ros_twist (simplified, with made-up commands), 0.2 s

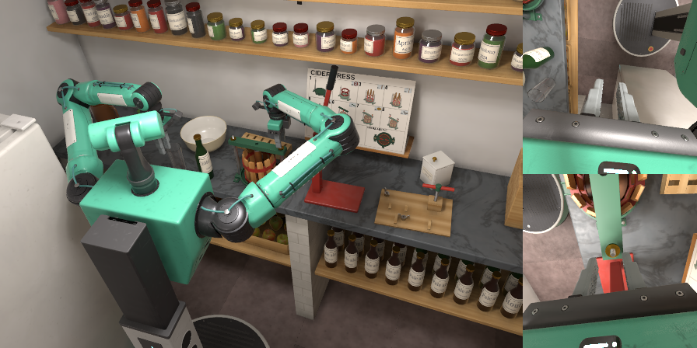R 612 -213 246, 0 0 -100, 100 -3 0, 36. L 319 102 400, -1 -2 -100, -99 14 0, 21. Base. Camera -681 -702 1341, 67 31 -67, 32 -94 -11

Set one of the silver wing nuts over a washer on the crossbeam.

right_twist: {linear: {x: -0.144, y: -0.092, z: 0.098}, angular: {x: -0.01, y: -0.12, z: 0.62}}
right_gripper: {position: 0.042}
left_twist: {linear: {x: 0.001, y: 0.002, z: 0.000}, angular: {x: 0.00, y: 0.00, z: 0.00}}
left_gripper: {position: 0.021}
cmd_vel: {linear: {x: 0.000, y: 0.000}, angular: {z: 0.00}}
